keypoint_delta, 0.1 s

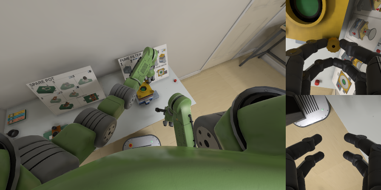R 157 675 171, 0 100 0, 16 0 99, 37, tips 18 -27 146, 18 26 147, -18 26 146, -18 -26 146. L 41 701 485, 0 100 0, -58 0 82, 16, tips 18 16 146, 18 -16 146, -18 -5 141, -18 5 141. Base. Camera 859, 0 89 45, 100 0 0

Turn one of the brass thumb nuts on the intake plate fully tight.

R501500500499500496500500504t500499501i500500500m500499500r500501500 L502498501506500493496500508t500501500i500500501m500500501r500500501 B500500500
